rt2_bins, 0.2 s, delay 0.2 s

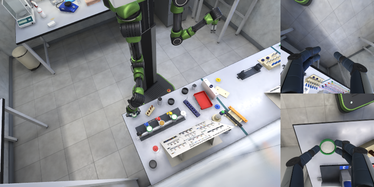R 311 -497 38, 0 0 -100, 26 96 -1, 37, tips 0 -27 145, 12 27 146, -12 27 146. L 252 552 207, 9 18 -98, -51 86 11, 34, tips 0 26 145, 12 -25 146, -12 -25 146. Base. Camera 771 -664 1218, -42 25 -87, 66 75 -10

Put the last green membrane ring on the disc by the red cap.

0 158 142 142 129 128 142 209 128 128 128 128 128 128 128 128 128 128 128 128 128 128 128 186 128 128 128 128 128 128 128 128 128 128 128 128
